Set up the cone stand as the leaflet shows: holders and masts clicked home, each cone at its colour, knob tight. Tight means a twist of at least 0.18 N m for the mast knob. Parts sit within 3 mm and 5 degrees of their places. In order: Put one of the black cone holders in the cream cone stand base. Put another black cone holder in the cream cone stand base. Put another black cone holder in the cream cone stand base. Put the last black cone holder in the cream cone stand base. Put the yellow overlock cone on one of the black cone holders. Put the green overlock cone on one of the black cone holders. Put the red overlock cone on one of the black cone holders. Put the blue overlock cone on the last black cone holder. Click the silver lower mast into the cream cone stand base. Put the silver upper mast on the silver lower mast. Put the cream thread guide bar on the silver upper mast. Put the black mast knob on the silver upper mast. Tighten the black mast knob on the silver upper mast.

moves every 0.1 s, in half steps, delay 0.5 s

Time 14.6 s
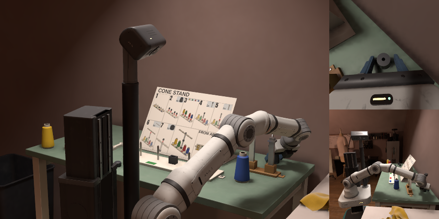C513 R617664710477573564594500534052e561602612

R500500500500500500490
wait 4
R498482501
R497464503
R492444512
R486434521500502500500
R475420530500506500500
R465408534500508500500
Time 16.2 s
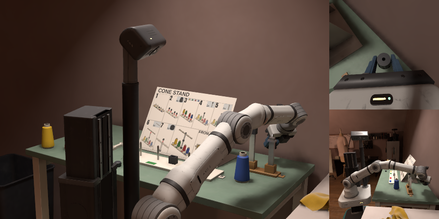C513 R613646716479573565595500531039e558600613

R403458474500508500500
R403472462500508500500
R404484456498510501500
R404492452498510501500
R405498448500508500500
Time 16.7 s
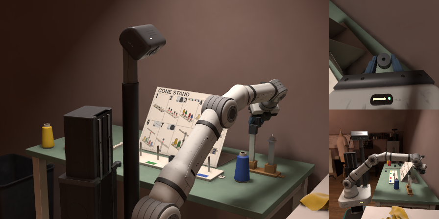C513 R596626721485573567598500522039e545586612

R408504443500508500500
R409512439498508499500
R412520437498510499500
R417528435500510500500
R430540432499508502500
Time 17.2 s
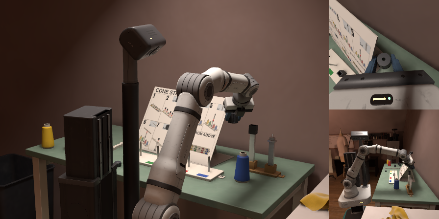C513 R571620711491573568599500513039e524566596

R443552432498508501500
R462562443498506501500
R479564457500504500500
R493560473500502500500
R500546485
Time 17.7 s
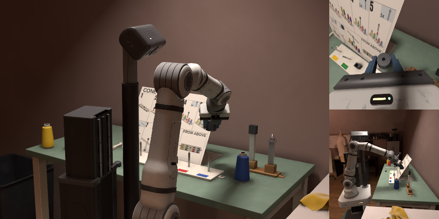C513 R547625695497573569600500504039e507555577

R502528494
hold
hold
hold
R513496483500504500500
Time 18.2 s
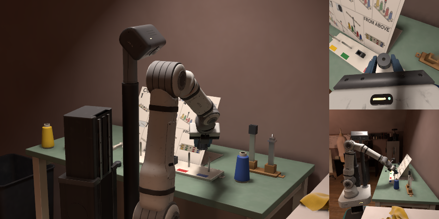C513 R540640683500573569600500500039e502553568

R526494468500506500500
R529492463499506502500
R525496470498504501500
R516498482498504499500
hold
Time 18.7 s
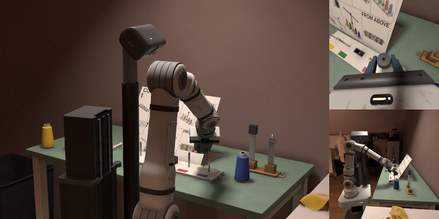C513 R540642683500573568600500500039e503553569

hold
hold
R500506500500498500500
R500512500
R500516500
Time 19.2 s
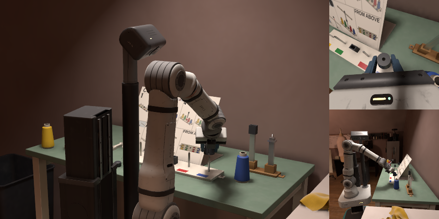C513 R546641675503573568600500495039e502552564

R500514500
R500516500
R500522500
R500532500
R500540500
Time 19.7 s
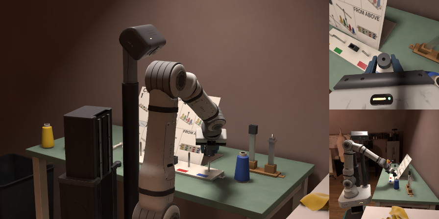C513 R546643675502574568600500496039e502553565

R500540500
R500538500
R500534500
R499534502500500500500
R499532502
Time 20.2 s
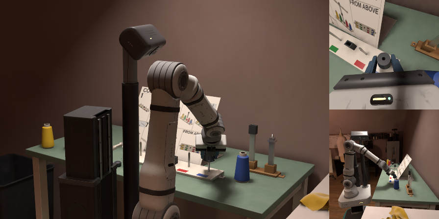C513 R546649675502574568600500496039e503553568

R501536502
R501522502
hold
R499504502
R500498500
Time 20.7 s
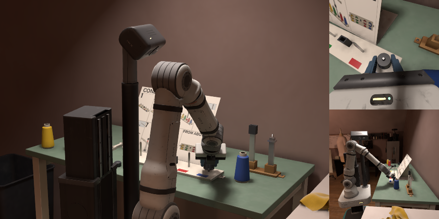C513 R546657675503573568600500496039e506554572

hold
R500496500500500500500
hold
hold
R500496500500500500522
